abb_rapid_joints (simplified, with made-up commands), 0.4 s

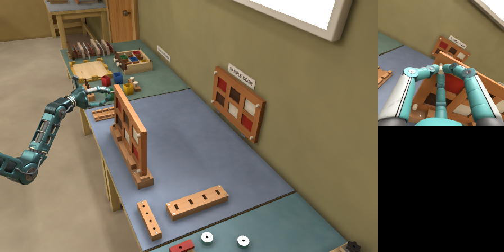R joints 2 28 101 -4 -39 93, 709 -127 244, 71 -70 1, -70 -71 0, 8, tips 0 -13 151, 10 6 151, -11 6 151. Torso joints 573. Base. Camera -354 -858 939, 78 25 -57, 33 -94 4
MoveAbsJ [2.0,27.9,101.3,-4.4,-38.7,93.0], v10, fine, tool0;
g_MoveTo 8.2;
Set_thumb [0.0,-12.6,151.1];
Set_index [10.5,6.1,151.3];
Set_middle [-10.8,6.2,151.1];
Set_torso [572.9];
Set_base [0.0,0.0,0.0];

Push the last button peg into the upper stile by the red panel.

MoveAbsJ [4.6,30.9,95.6,-0.3,-35.9,90.0], v60, fine, tool0;
g_MoveTo 20.4;
Set_thumb [0.0,11.6,135.5];
Set_index [-19.4,-10.9,126.5];
Set_middle [18.9,-11.3,126.1];
Set_base [0.1,0.0,0.0];
